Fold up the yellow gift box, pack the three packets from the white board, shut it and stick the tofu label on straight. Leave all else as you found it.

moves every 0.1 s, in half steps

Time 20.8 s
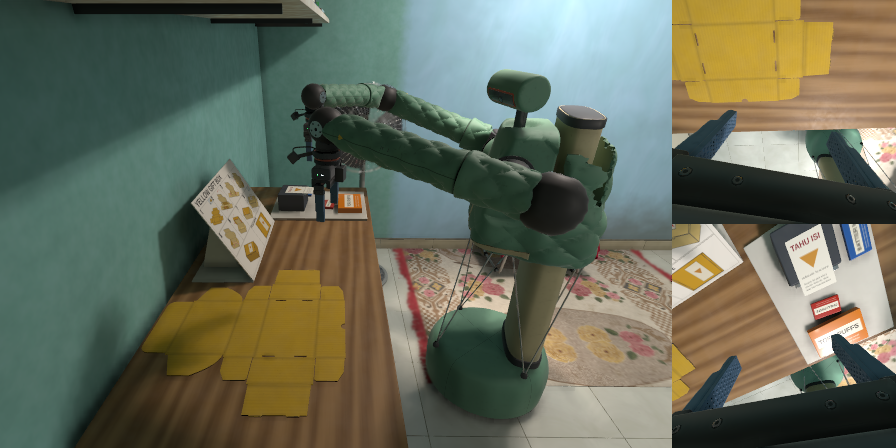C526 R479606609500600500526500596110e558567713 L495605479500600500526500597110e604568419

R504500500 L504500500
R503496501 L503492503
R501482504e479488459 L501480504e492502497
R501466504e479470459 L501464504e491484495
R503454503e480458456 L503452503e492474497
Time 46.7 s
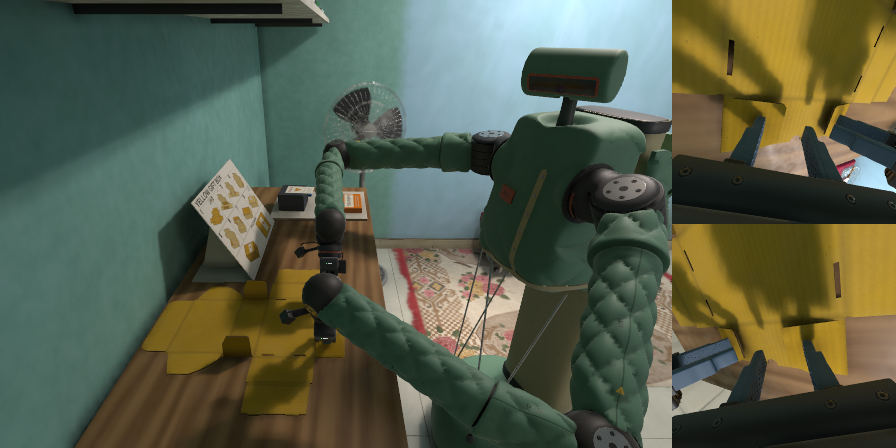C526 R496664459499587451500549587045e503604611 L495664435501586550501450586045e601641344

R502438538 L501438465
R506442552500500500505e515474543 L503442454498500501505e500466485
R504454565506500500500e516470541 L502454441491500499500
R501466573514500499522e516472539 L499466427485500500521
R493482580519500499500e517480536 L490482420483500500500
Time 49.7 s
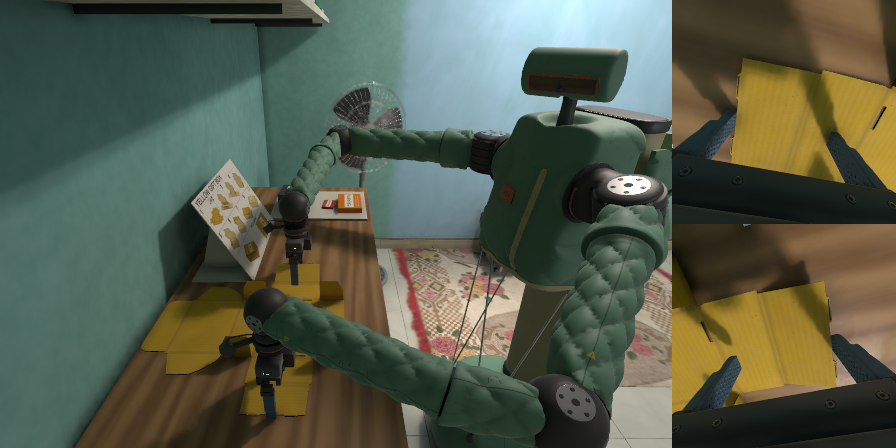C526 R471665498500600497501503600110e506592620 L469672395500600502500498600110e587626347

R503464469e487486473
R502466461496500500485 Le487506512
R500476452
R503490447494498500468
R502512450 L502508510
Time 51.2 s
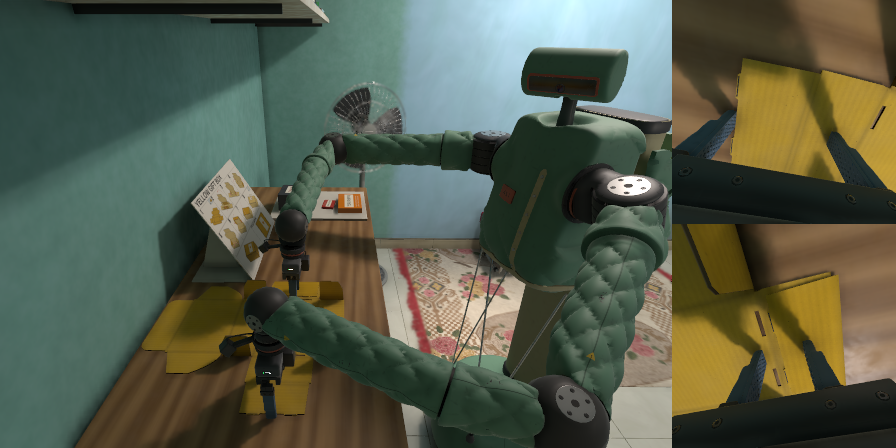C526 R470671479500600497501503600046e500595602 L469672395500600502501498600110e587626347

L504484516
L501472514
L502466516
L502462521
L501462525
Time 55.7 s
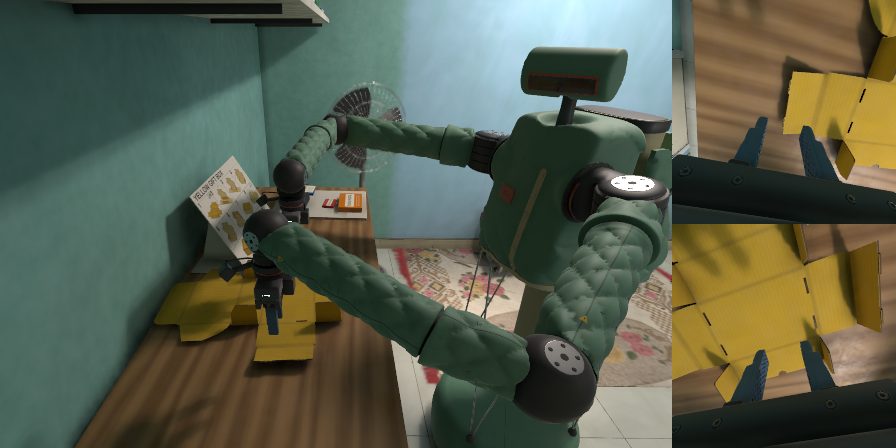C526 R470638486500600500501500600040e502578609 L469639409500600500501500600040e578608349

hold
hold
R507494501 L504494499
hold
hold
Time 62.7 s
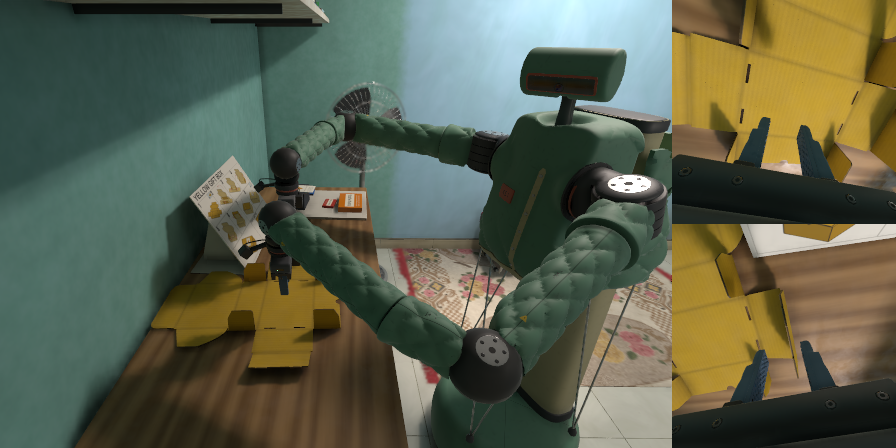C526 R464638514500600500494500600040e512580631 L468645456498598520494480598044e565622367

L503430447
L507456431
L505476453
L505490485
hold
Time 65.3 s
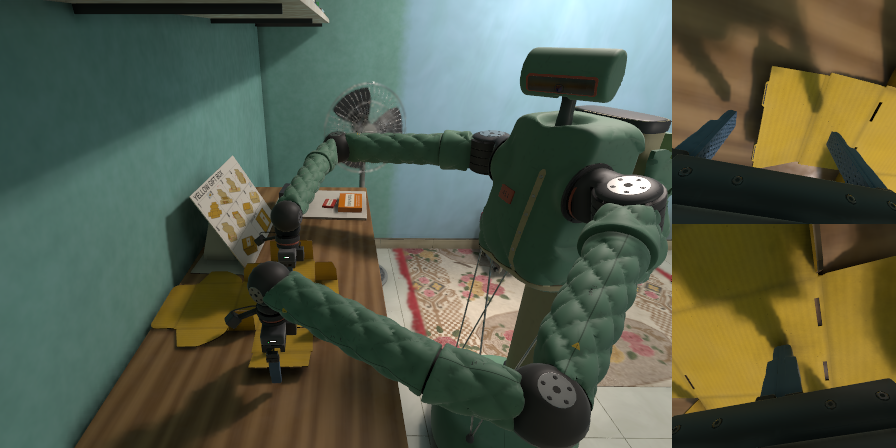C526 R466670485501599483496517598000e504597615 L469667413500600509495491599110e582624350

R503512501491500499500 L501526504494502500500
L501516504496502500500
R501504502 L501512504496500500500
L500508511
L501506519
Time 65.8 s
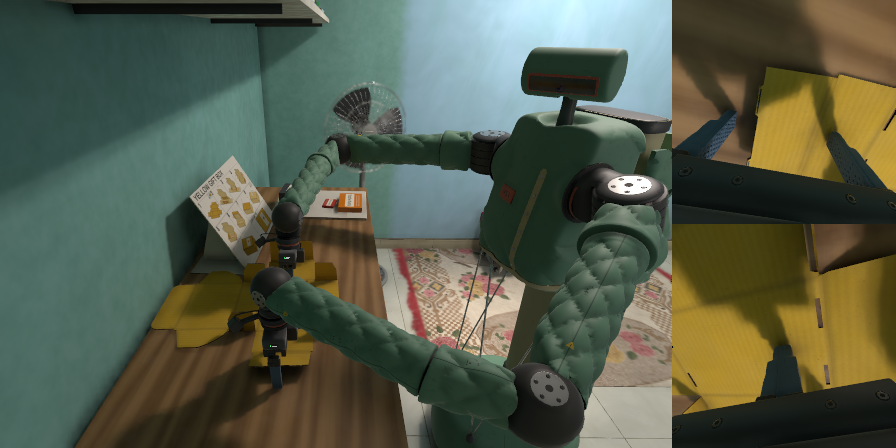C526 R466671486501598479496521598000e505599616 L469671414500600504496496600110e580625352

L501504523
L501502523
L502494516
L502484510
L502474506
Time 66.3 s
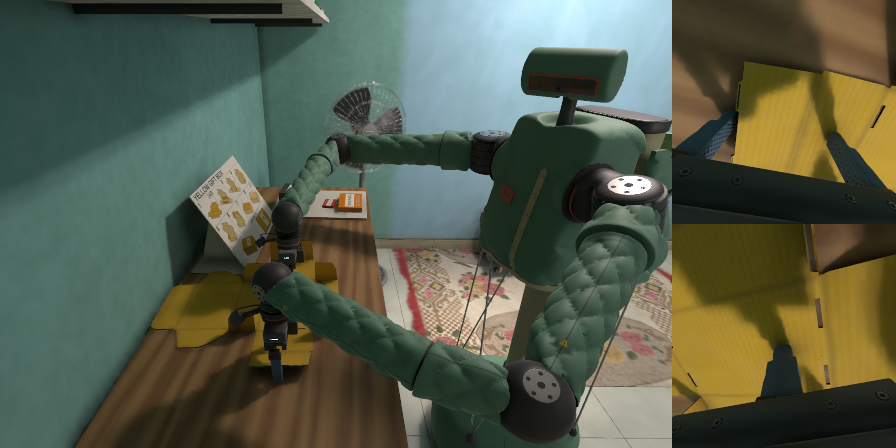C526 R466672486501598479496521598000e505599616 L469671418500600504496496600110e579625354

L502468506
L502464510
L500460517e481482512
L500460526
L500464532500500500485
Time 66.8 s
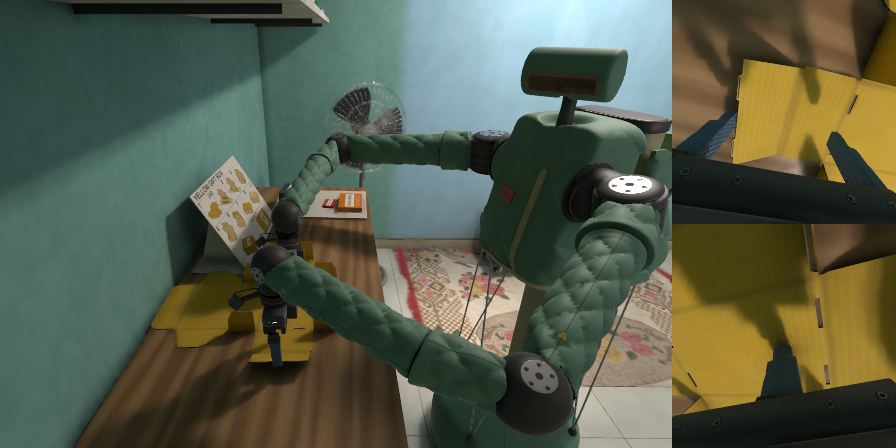C526 R466671486501598479496521598000e505599617 L468661421500600505496495600110e576621354

L500478539
R502504499 L500486543500500500465
L500496543
L500508539500500500470
L502518532
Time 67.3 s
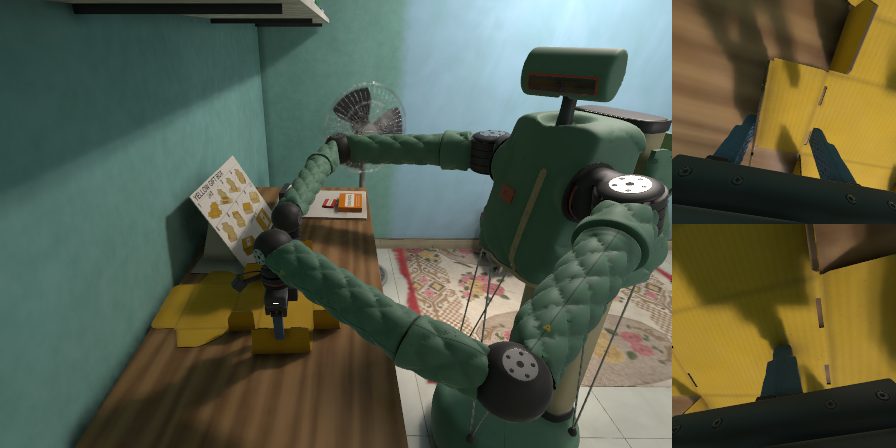C526 R466672486501598479496521598000e505599616 L468659432500600504496496600055e572621359

L502526527503500501490
L501532519
L501536513
L503540507
L503534503500500500490
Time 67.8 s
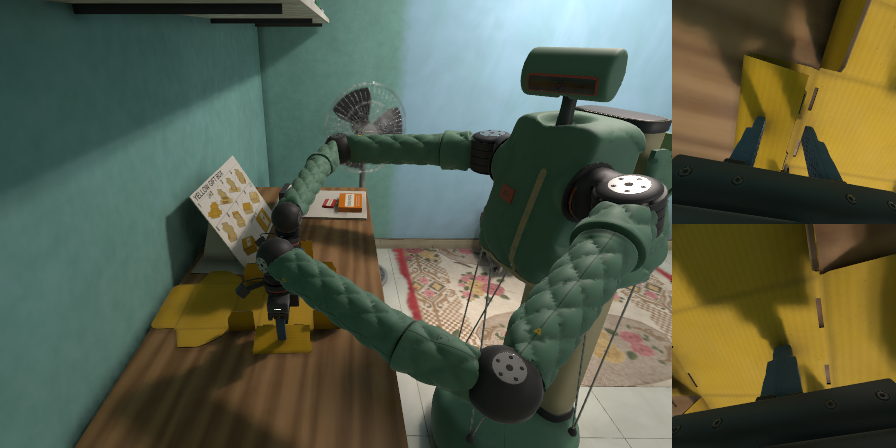C526 R466672486501598479496521598000e505599616 L468668437500600505496495600045e571626362

L502490484e497492499
L504450462500500500485
L504448434
L504476419500500500495
L504496434496500500500
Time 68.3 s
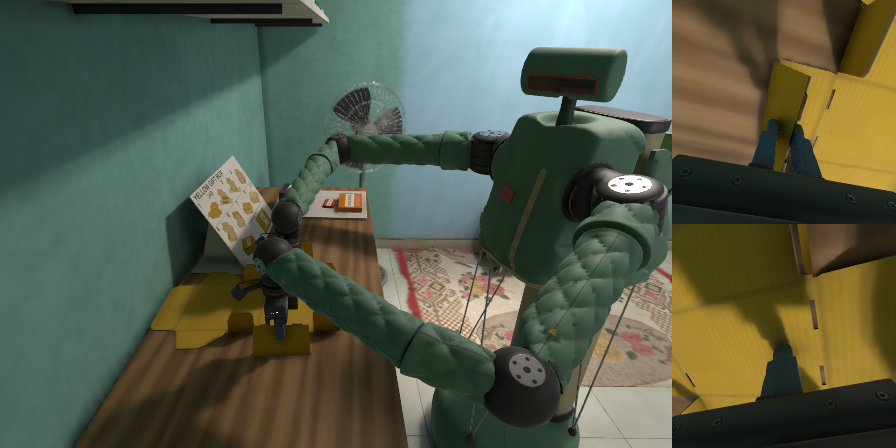C526 R466672486501598479496521598000e505599616 L468662425500600504496496600016e575622356

L504506462491500499500
L503502486
hold
L502496499
L502498499500500500484
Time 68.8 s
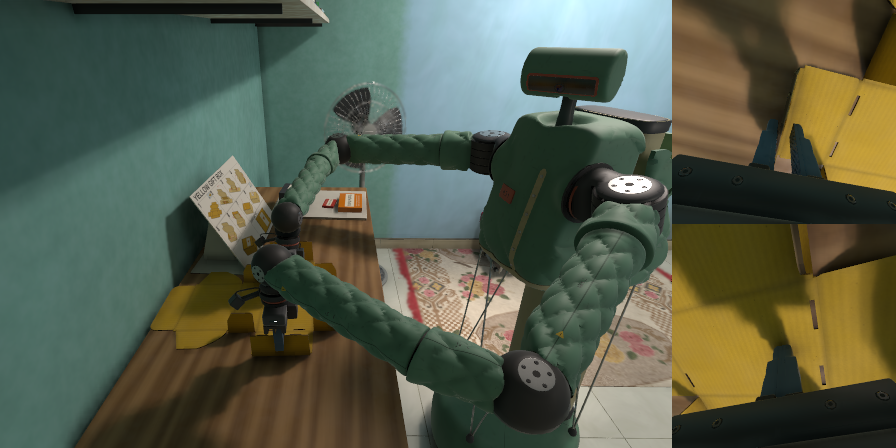C526 R466672486501598479496521598000e505599616 L468663420500600500496500600016e576621355

hold
hold
hold
L502490499
L501458508
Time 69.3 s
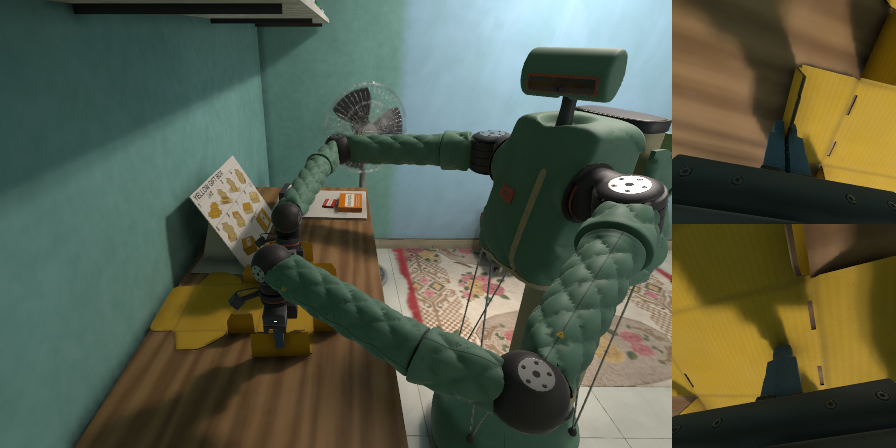C526 R466672486501598479496521598000e505599616 L468663420500600501496499600002e576621355

L500426522
L501418545e465466525
R503498501500500500519 L500428558500500500523
R503464501 L500452543
R503424501500500500538 L502474516503500501538
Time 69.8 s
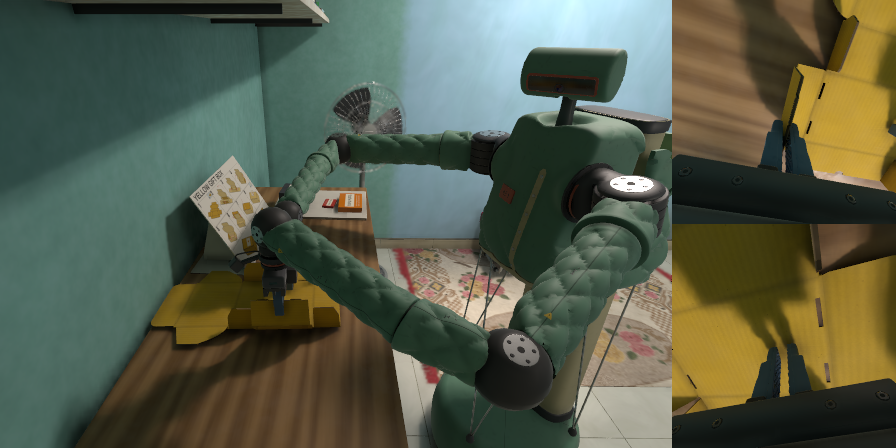C526 R466669486501598479496521598019e505598617 L468646430501600499496501600017e570613358

R504402500e497462499 L502464499
R505398502500500500507 L502448495e489468504
R502400510 L503462497e489468504
R500408522 L504486499
R500430548
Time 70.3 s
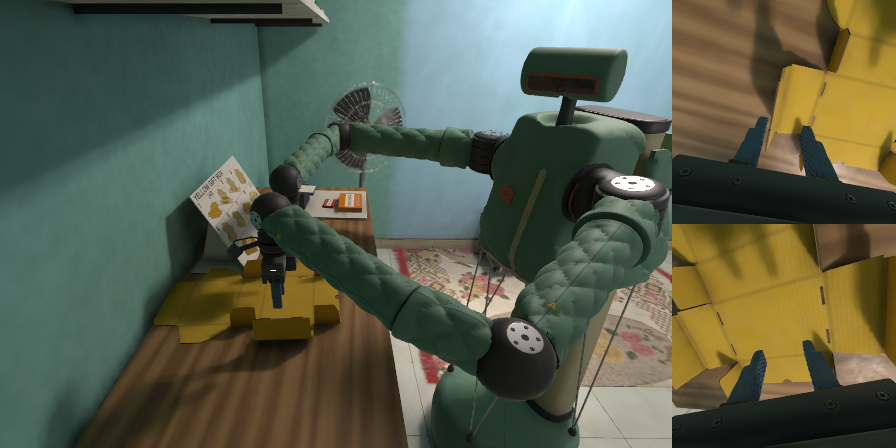C526 R466643489501598479496521598045e506586621 L468638430500600500496500600040e569607358

R501454566
R501478547
R501492514 L503496501
hold
hold
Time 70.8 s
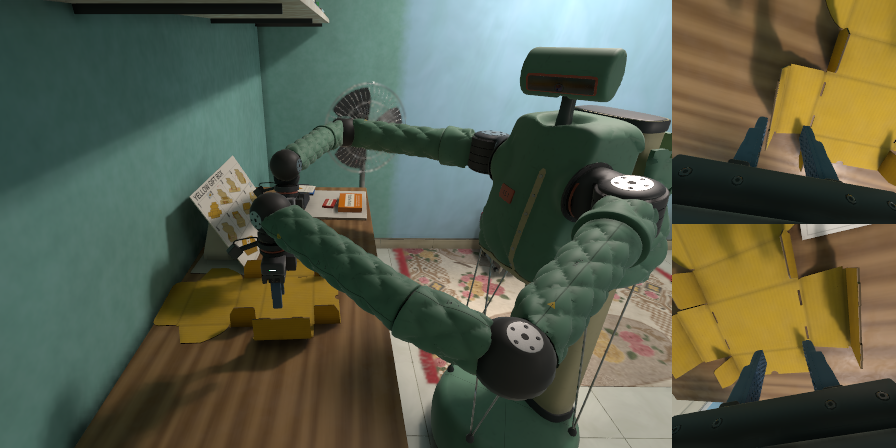C526 R465637498501598479496521598045e510585628 L468638430500600500496500600040e570607358

hold
hold
R503496503 L503496503
R503496503 L503496503
R503496501
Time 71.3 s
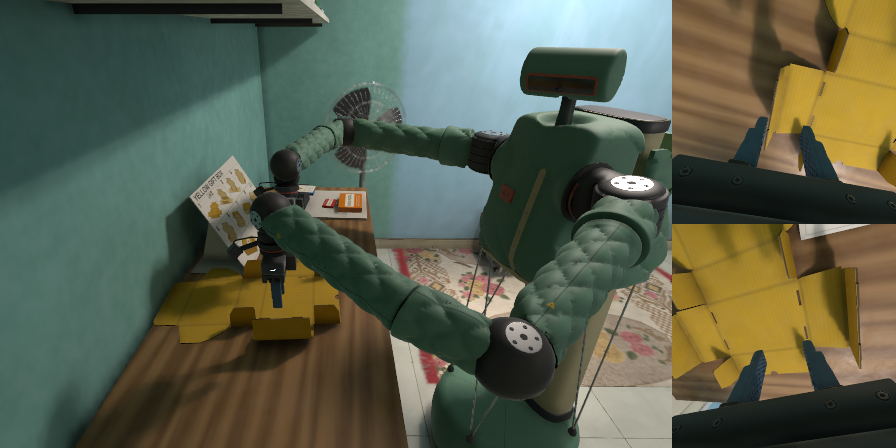C526 R465637499501598479496521598045e510585629 L468638430500600500496500600040e569607358

hold
hold
L504526483504500500500
L508556471509500501500
L507574475511498500500
L503570492509498501500
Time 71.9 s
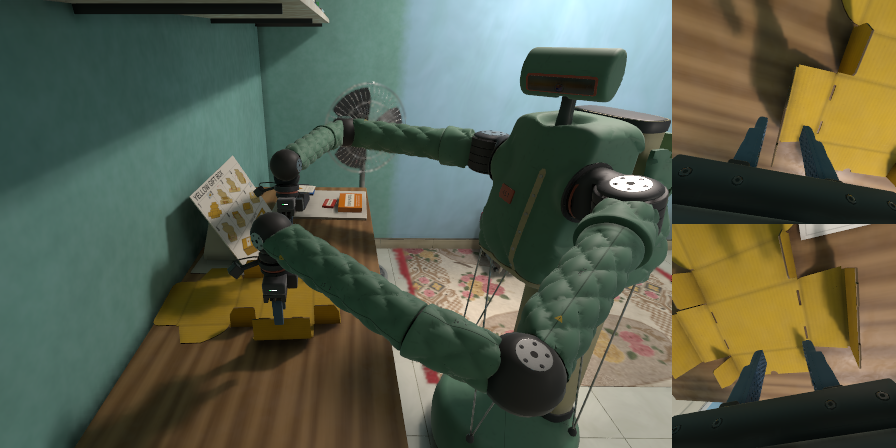C526 R466637499501598479496521598045e510585629 L469649426500600506495494600040e574614355

L503554501509498501500
L503536501509498501500
L503516501507500501500
L504504499503500501500
hold
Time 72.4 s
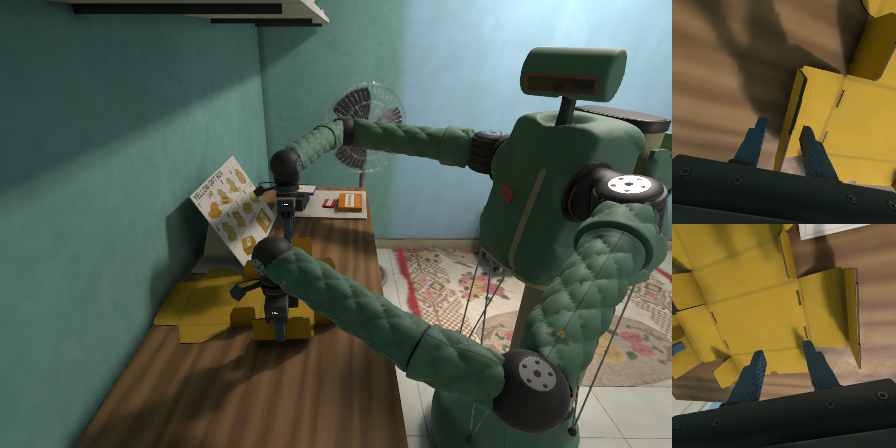C526 R465637499501598479496521598045e510585629 L469658426500599512494488599040e576620354

L502496499500500500480
hold
hold
hold
L502498499501500502480
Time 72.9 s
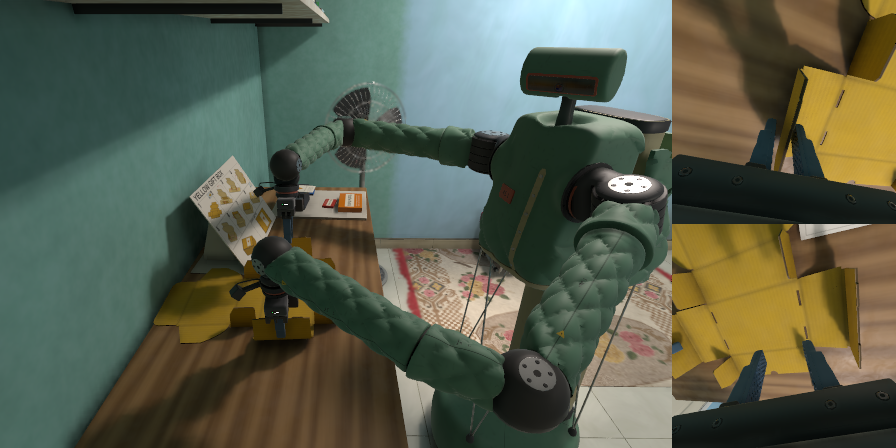C526 R465637499501598479496521598045e510585629 L469658426500599512494488599020e576620354

hold
L504498499500500500500
hold
L502496499
hold
hold
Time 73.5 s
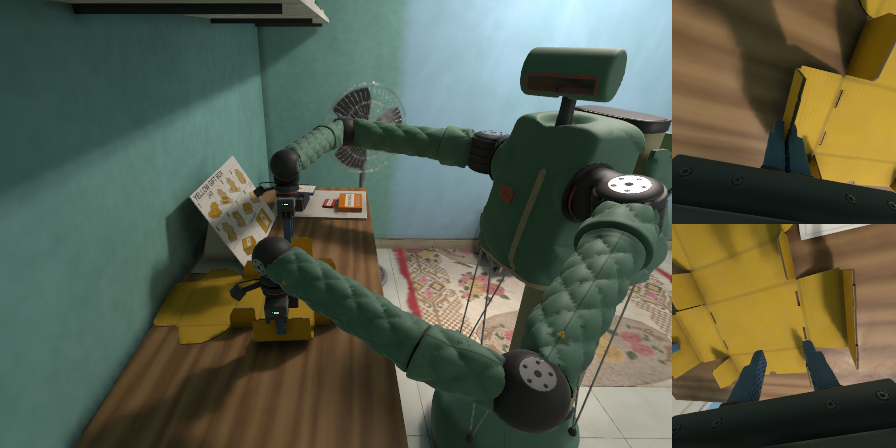C526 R465637499501598479496521598045e510585629 L469658426500599512495488599002e576620354

L505496491e496494501
R503496497503500501500 L507496480e501496497
R510498487507500501500 L509496464500502500500
R517498478509502501497 L513498452
R520498475511502500500e480488456 L516498442500502500500
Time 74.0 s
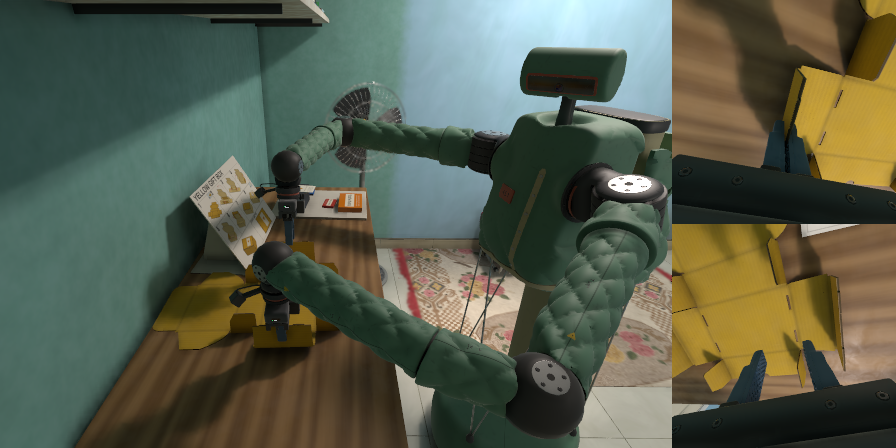C526 R467637496501598483497517598045e508584625 L470658419500599512496488599002e580619351

R520498475511502500500e480488454 L517498439500504500500e524498480
R519498473512502502500 L517496439500504500500
R520498475512502502500 L517492439
R521504477511502500500 L515502447500502500500
R518498476511502500500 L510496455
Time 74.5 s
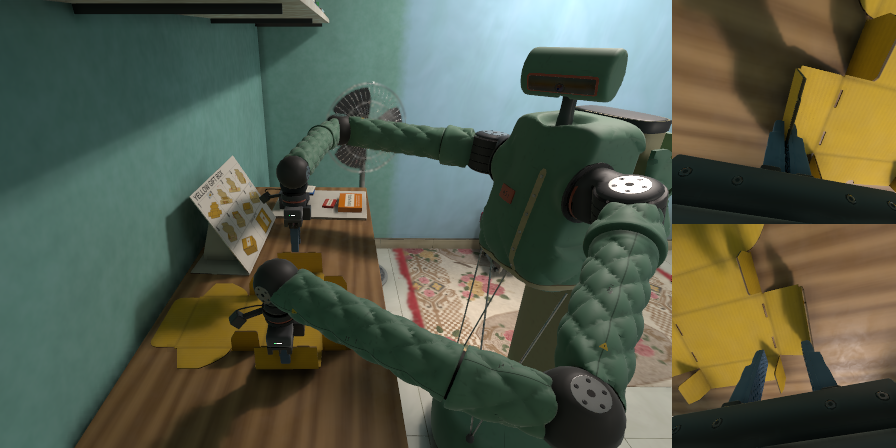C526 R472638490500600493499507600042e504580616 L474658403500599512499488599002e589618343

R518498476511500500497 L509496468
R517500478511500500500 L507498480500502500523
R512500487 L505498491
R506498498503502501500
hold
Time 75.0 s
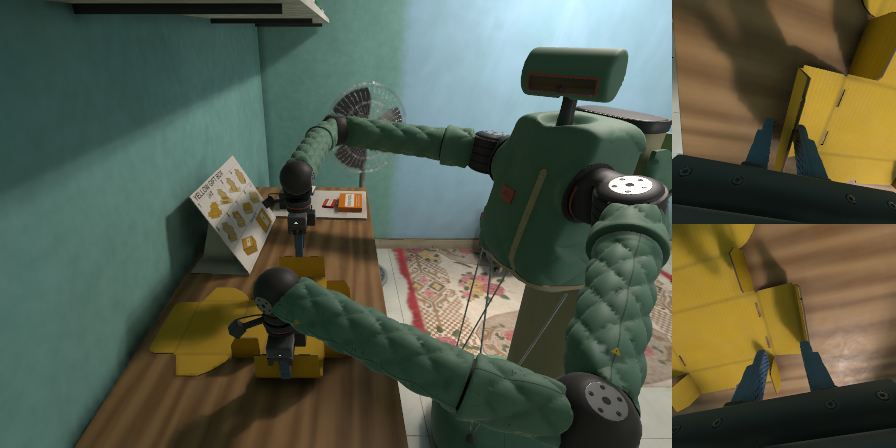C526 R475639485500600501500499600039e502579608 L476658398500599512500488599025e591618341

L501490502498500501507
L502470499
L501448497500500500508
L500436496
L502436499e481476507
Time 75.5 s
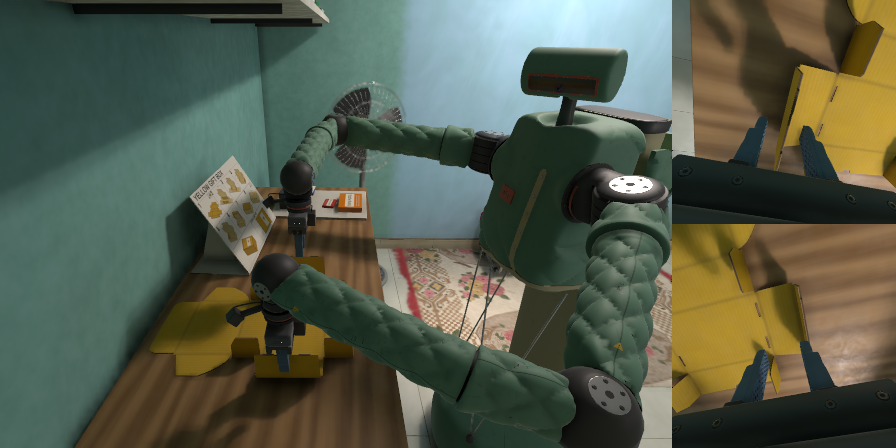C526 R475639485499600501500499600039e502579608 L475649397500599512500488599040e591614341

L501450519494500500500e475472512
L501462540487500499500e462480524
L501470551485500500500e456488530
L501472547485500500500e460486529
L502482527
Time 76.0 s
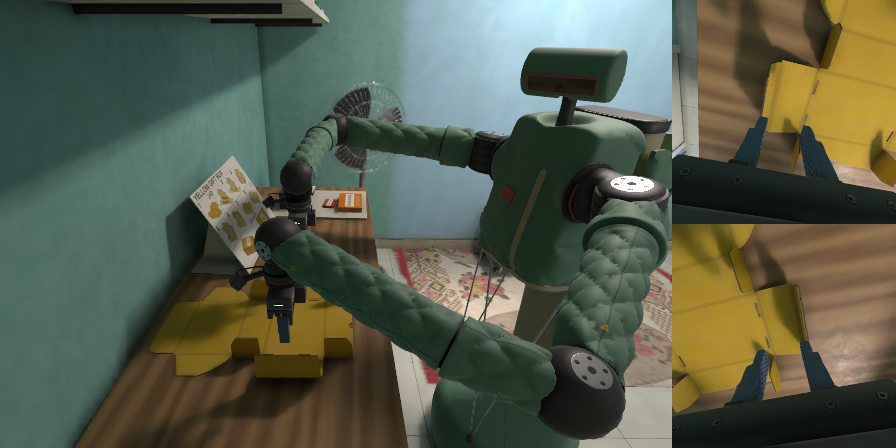C526 R475639485500600501500499600039e502579608 L475639406500600501500499600040e584608345

hold
hold
hold
R525500492501498514500 L503496501
R547506483501498530500
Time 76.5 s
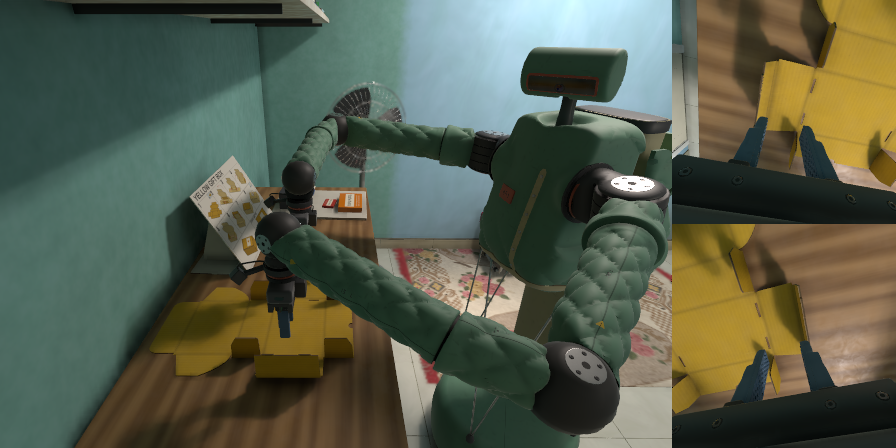C526 R477639484495600501499499600039e502578608 L475639407501600500500500600040e583607345

R557506481501498536500e494488481
R555504482501500536500e493484473 L503496501498502501503
R553506481501500536500 L503500501497510503500
R553512481504498537500 L501502502497522503505
R551514482503498535500 L501500502497526503500
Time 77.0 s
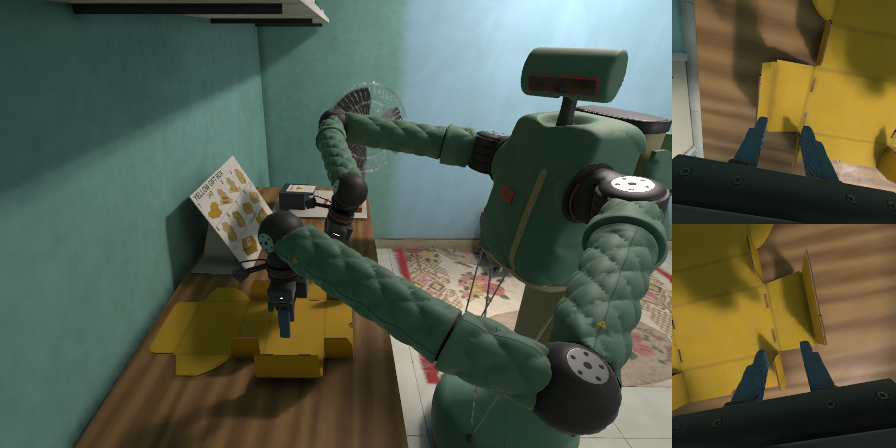C526 R491642479461592503499497600039e500574602 L476639407499600499508501600040e583607345

R552520484503498535500 L501502504497528503508
R546526486501498536500 L503502503495526504500
R542534486501498536500e485514435 L501500504495526504500
R532542489503500535500e485518431 L502500506497528503503
R524546490503500533500e487528434 L502500506498528505505
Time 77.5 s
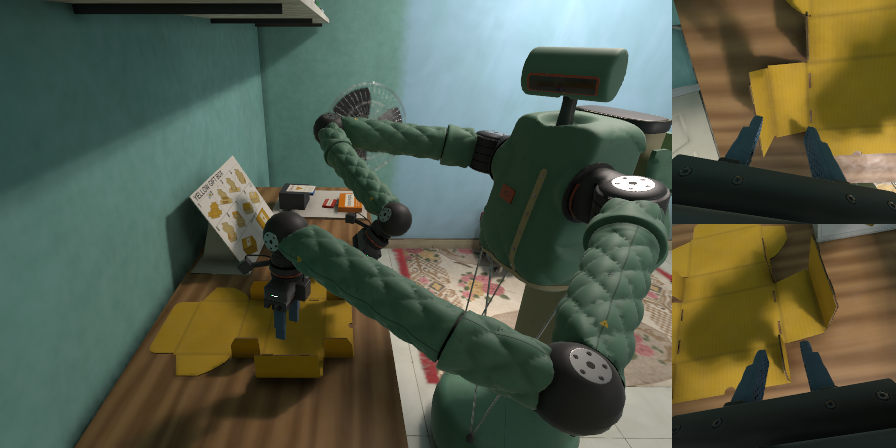C526 R503651475433574504499494600039e497575585 L476640408495600496534505594051e584607344

R517548493501500525500e489534451 L500502506496526506500
R510542498501500514485e494530464 L500500506495526504503
R498538501500500506500 L501500508497526503500
R486536503501500502462 L501498508497526503500
R489520504 L501500508495526504500
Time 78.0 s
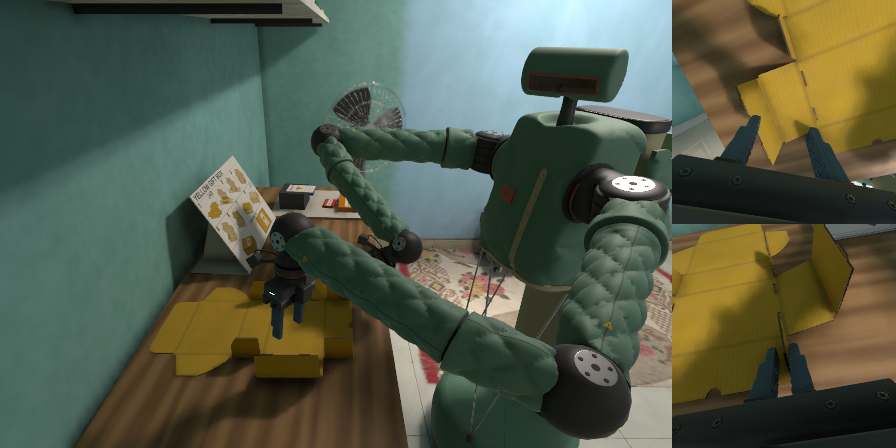C526 R503663473424564505500493600003e495583577 L475641409490599495556510582056e585606343

L500500506495526504505
L501502508497528503500
L499500509497528503503
L499500509495526504500e498496501
R501502502499500498500 L500500511496526506500e498498501
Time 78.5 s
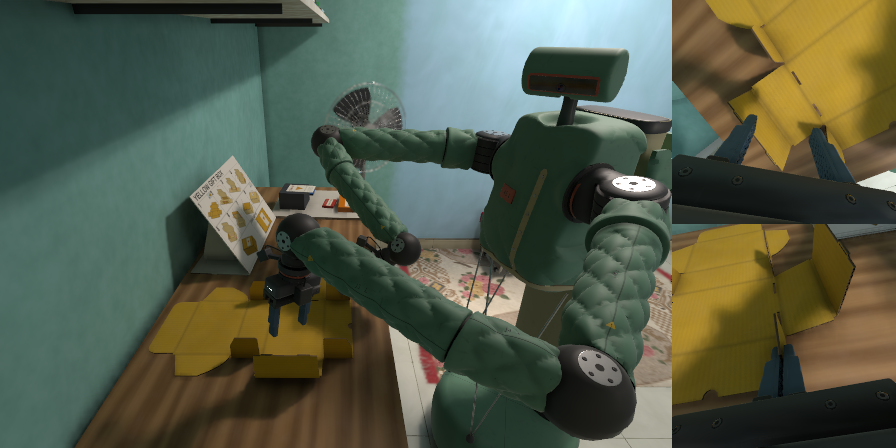C526 R503663473423564505500492600002e495583577 L475642411484599494575516564064e586606343

R496498501498500484500 L500498511497526503500
R490492502498500468500e504494543 L500498511497528503505
R488490503500500461500 L501498513497528503500
R488490503500500461500 L503500512495526504503
R488492503500500461500 L501500513495526504500
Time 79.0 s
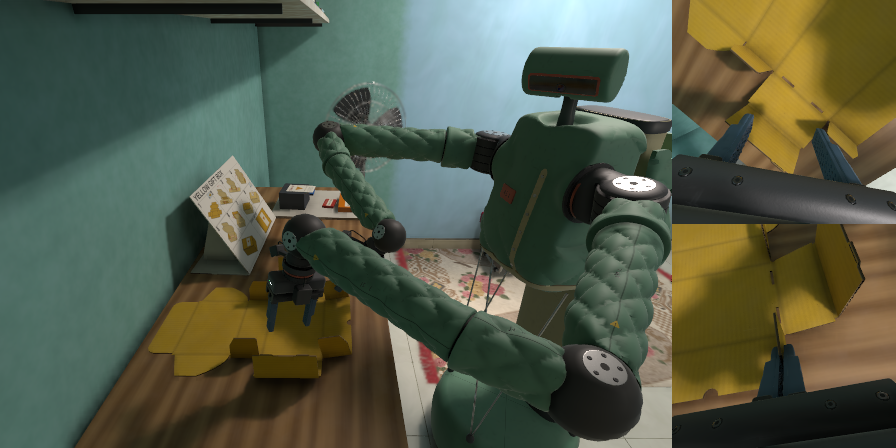C526 R501661473442581504498493600002e496581586 L475643413479598495588521542072e587605342

R486492503500500461500 L501500514497526503503
R486492501499500460500e506508530 L503500514498526505500
R486494501499500460500e504510526 L503498514498526505500
R486496501499500460500e503516518 L503498514495528504500
R486496501500500461500 L503498514495526504505
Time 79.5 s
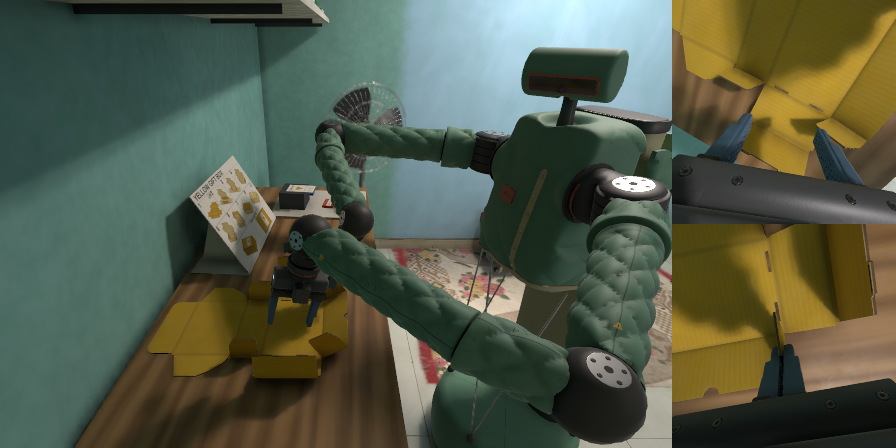C526 R496659473474596505495494600002e498582594 L475643417475597498595525517075e588606341

R484498504500500461500 L503500514497526503500
R484500502500500461500 L503500514497526503500
R486502501500500461500 L504506509499516503500
R486504501498500462500 L503512503
R486506501499500464500 L503508501
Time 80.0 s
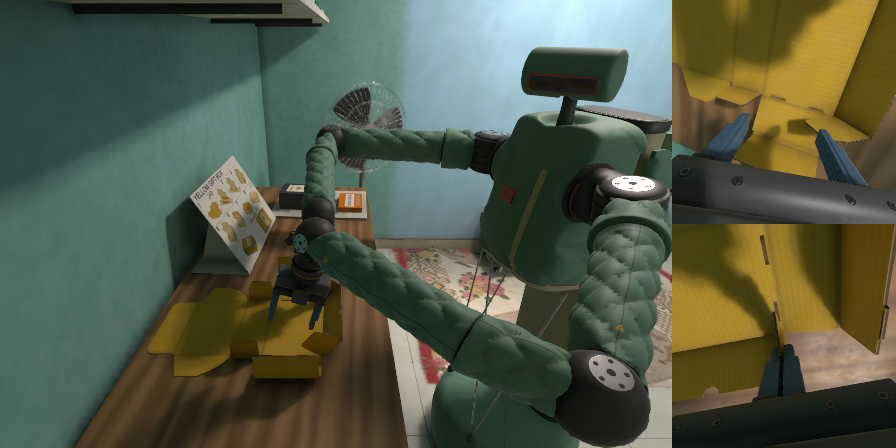C526 R492658474510599505494496600002e498588596 L476646419472596501596528500080e589607340

R486508501499500464500
R486510501499500466500
R486510501499500466500e495536472 L501498502
R486512501499500466500e496534474 L501504502
R486514501499500466500 L503512501e490508508
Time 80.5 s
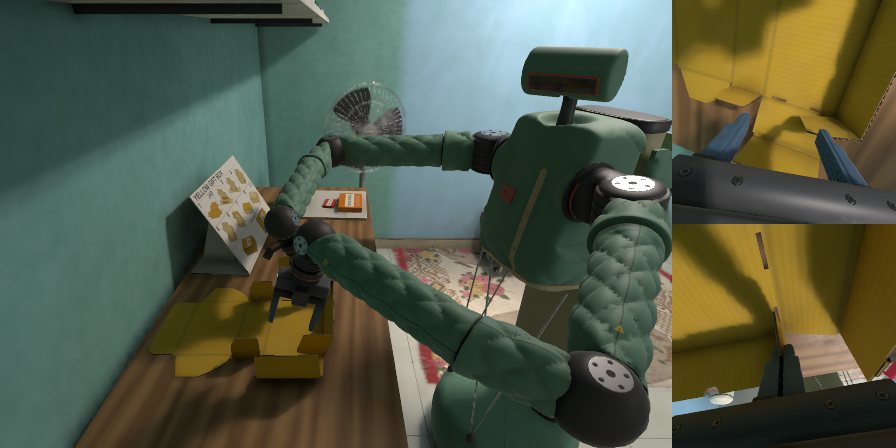C526 R488659474544590505493498600002e497596592 L476647419472596501596528501080e589607341

R487514501499500466500 L503518501
R489514500499500470500 L501516502
R496512500498502484500 L503518501
L501510502
R504506500500500504500
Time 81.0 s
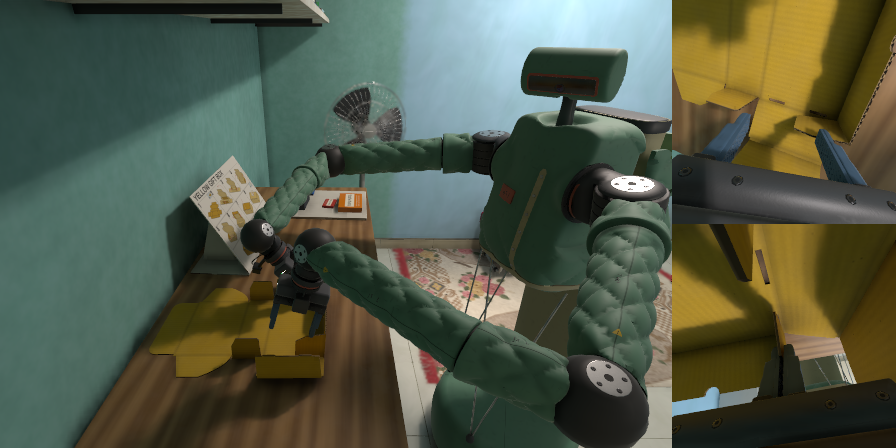C526 R485661474564577505493500600002e497602588 L476651419473596501596527501080e590609340

hold
hold
R503506501499500503528
hold
hold
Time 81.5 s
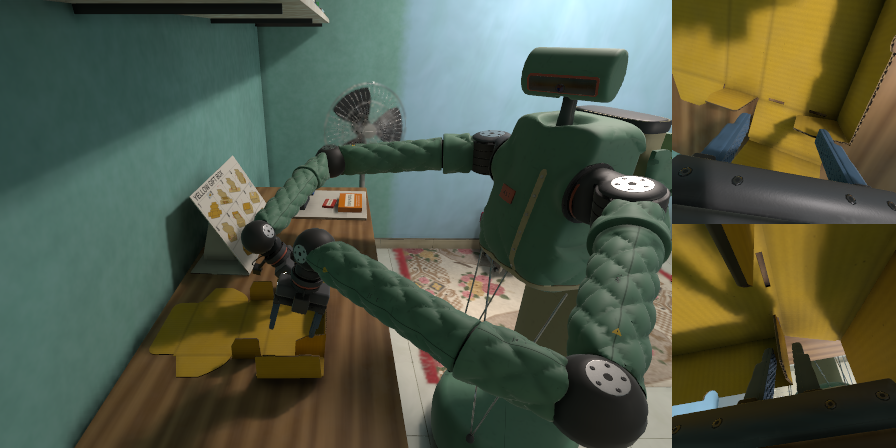C526 R485662474563577505492500600030e497603588 L476651419473596501596527501080e590609341

L503504501
R498492501 L503504501499500503500
R468482502502502499500
R434472503504504499504
R417474503
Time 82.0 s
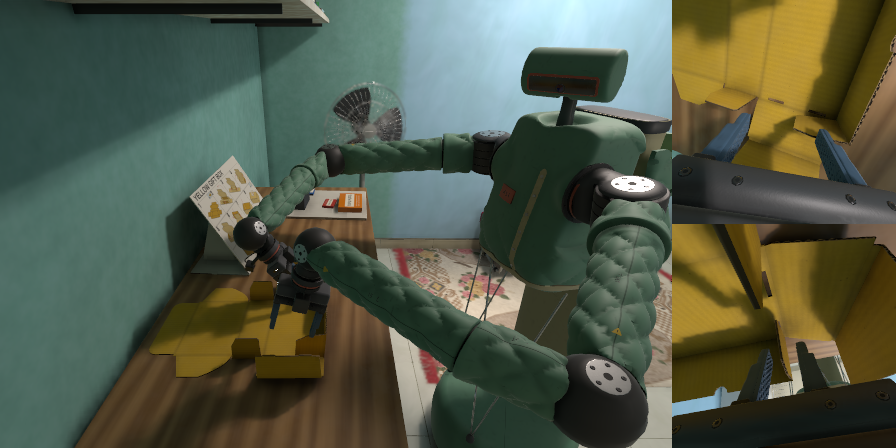C526 R477659474563577505494499600030e496601585 L476651419473596500596527501080e590609341

R415486504503502501506e493496445
R417500503504502500500e492496432
R416510501504504500500
R420520500504504500500
R425526500
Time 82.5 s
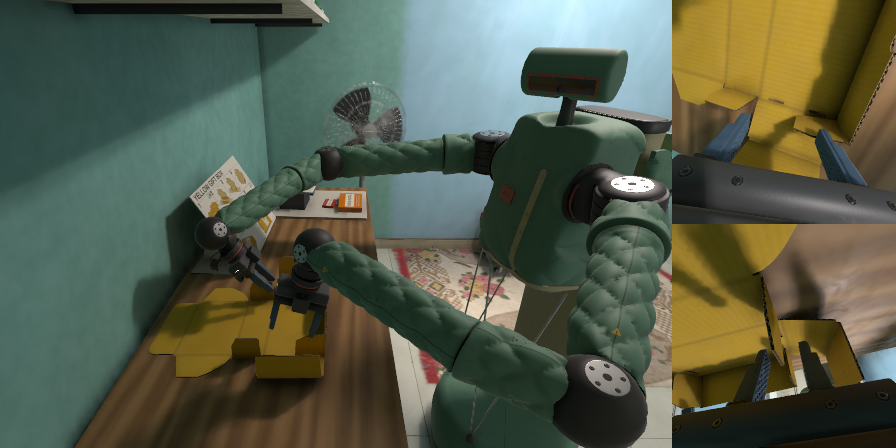C526 R453660474564577506497495600036e495600571 L476651419473596500596527501080e589609341

R445522498503502501500
R468514500504502500484
R486506501
R494502502
hold
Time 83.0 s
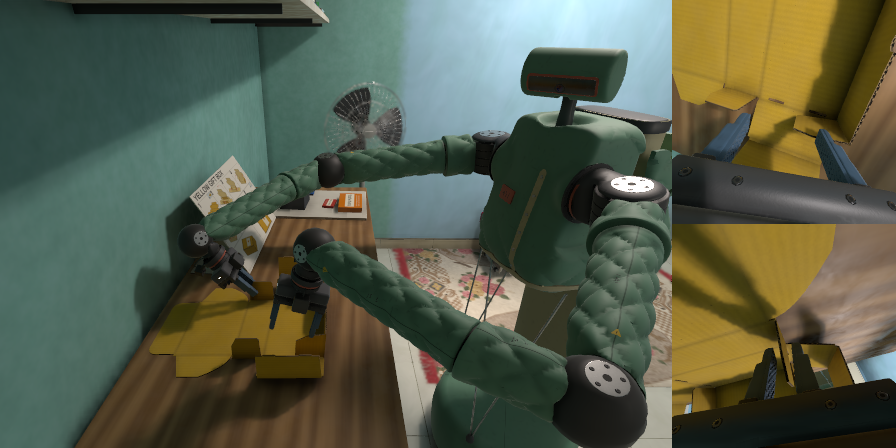C526 R444664473564576506498493600020e495602562 L476651419473596500596527501080e590609341

R503498501
R503498501500500500480
hold
hold
hold
R503496501499500503500
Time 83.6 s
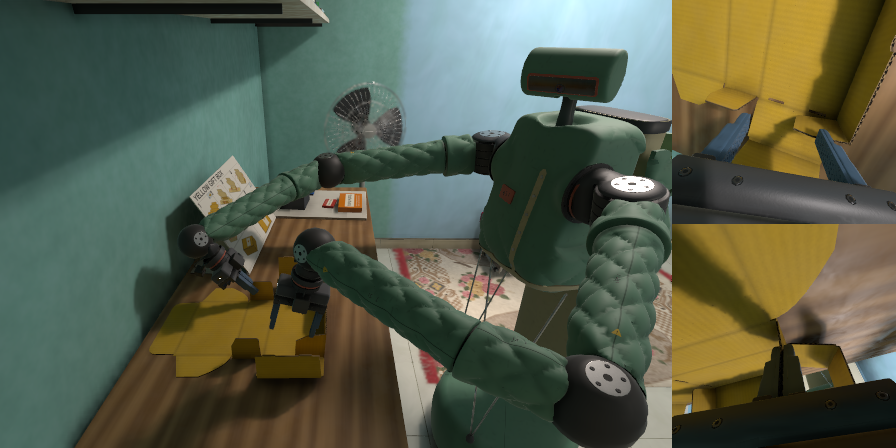C526 R444664473564576507498493600002e495602562 L476651419473596500596527501080e590609341

R507490501500500515500e499486503
R512484502499500530500
R514482503500500537500
R514484503500500537500
R516486502497500536500
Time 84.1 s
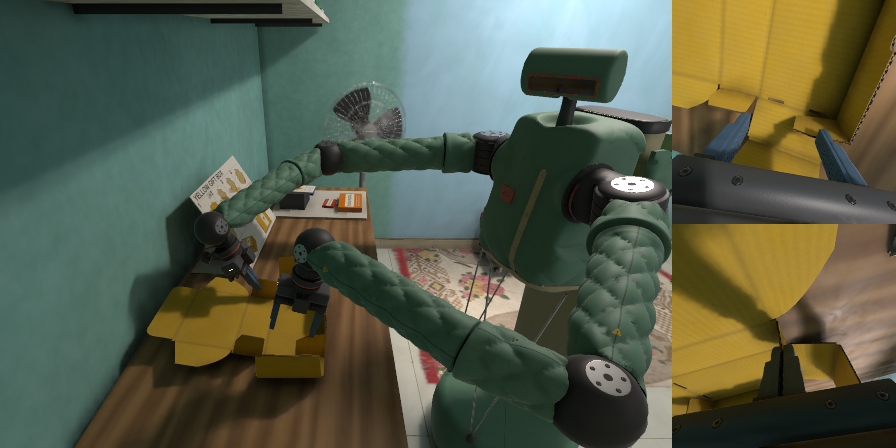C526 R447661473543590507500492600002e495594574 L476651419473596500596527500080e590609341

R516486502498500538500
R516486502500500537500e502474527
R517488500498500538500e501474525
R520488501498500538500e504478526
R520490501500500537500e504482522
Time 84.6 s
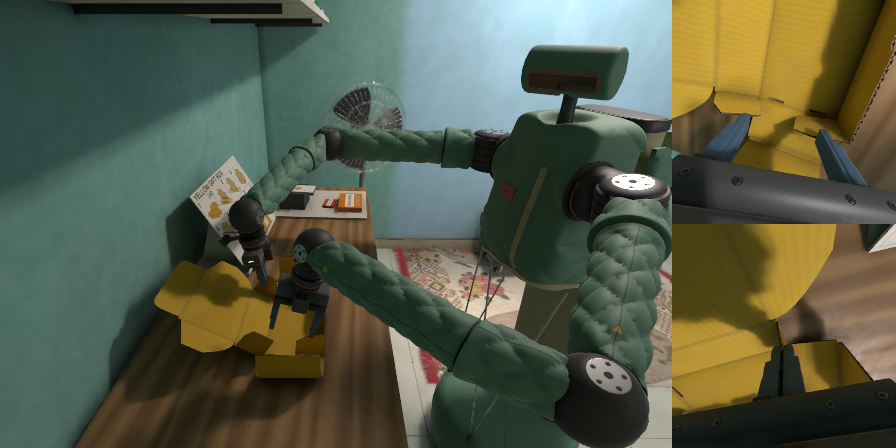C526 R451658473509599506503494600002e496585586 L476651419473596500596527500080e590608341

R520494501499498535500e503484514
R520492501499498535500e503484514
R522494500499500535500e503492512
R522496500499500535500e501488504
R522498500499498535500
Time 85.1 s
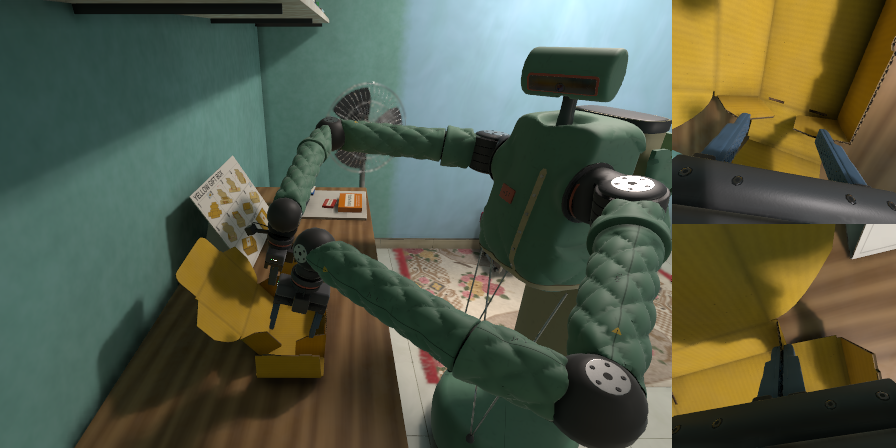C526 R456657473474596505505496600002e497578592 L476651419473596500596527500080e590609341

R522498500500498537500
R522500500500498537500
R522502500500498537500
R520504501499500535500
R520506501499500535500e495510483 L501506502500500500500
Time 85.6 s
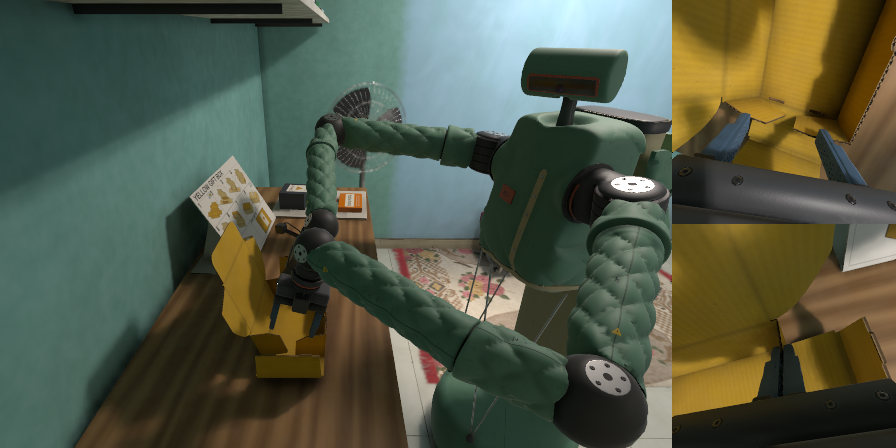C526 R461657473442582505506498600002e498577592 L476651419473596500596527500080e589609341

R520508501500498537500e495508476 L503512503501498487500
R518508501500498532500 L503518503502496471500
R512506502499500520500 L501522504501498465500
L500522504500498468491
L501518504501498480500
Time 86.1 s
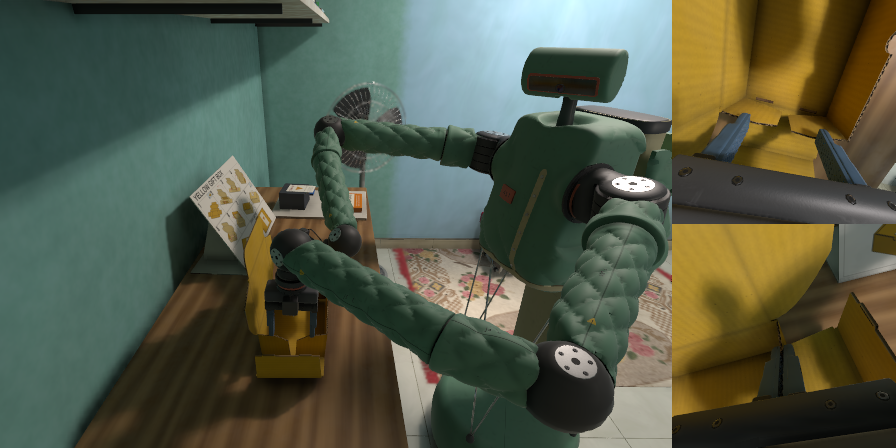C526 R465659473425566504505500600002e497577589 L476654419498600500600502501074e581608347

hold
L503510501
R502500499
hold
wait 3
R503500501499500498523
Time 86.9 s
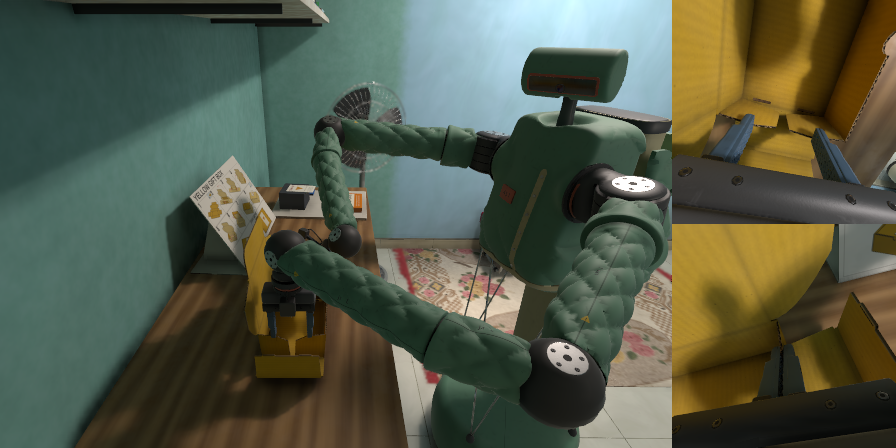C526 R465659473425566504505500600002e497577589 L476654419500600501600500502070e580608348

hold
hold
hold
hold
hold
R509490501
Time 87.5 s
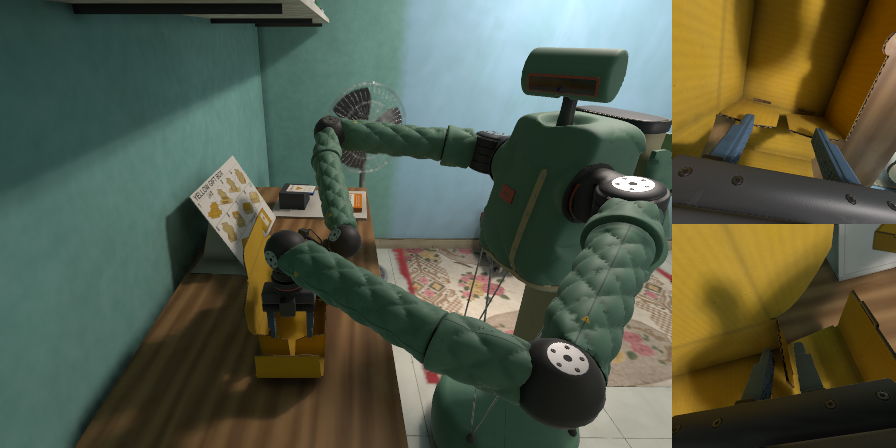C526 R465659473425566504505500600025e497578589 L476654419500600501600500502070e580608348

R523474504
R532462504496498495500
R534458504488492486500e509488538
R531456507480490478505e514490557
R527452509479490474500e517496569 L503510503
